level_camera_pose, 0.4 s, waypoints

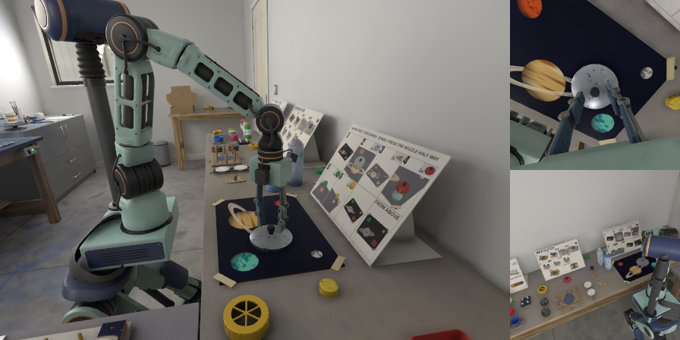R 32 375 622, 0 100 1, 83 1 -56, 51. Base. Camera 1256, -1 34 94, 100 3 0
R508594406500600501583501444051 B500500500

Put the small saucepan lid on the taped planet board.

R508598406500600501583501444051
